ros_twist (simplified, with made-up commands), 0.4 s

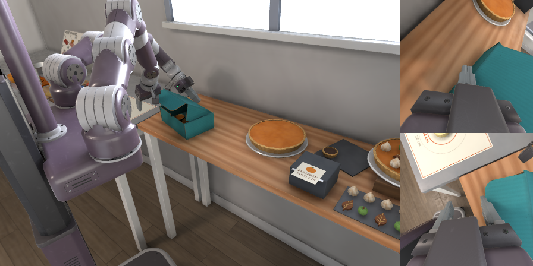R 349 265 141, 1 50 -87, 100 -1 1, 65. L 594 235 84, 24 -66 -71, -83 -52 20, 0. Base. Camera -82 -809 675, 46 71 -53, 81 -58 -9

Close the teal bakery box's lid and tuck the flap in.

right_twist: {linear: {x: 0.014, y: 0.002, z: -0.025}, angular: {x: 0.00, y: -0.13, z: -0.02}}
right_gripper: {position: 0.066}
left_twist: {linear: {x: -0.001, y: 0.001, z: 0.002}, angular: {x: 0.00, y: -0.01, z: 0.01}}
left_gripper: {position: 0.005}
cmd_vel: {linear: {x: 0.000, y: 0.000}, angular: {z: 0.000}}
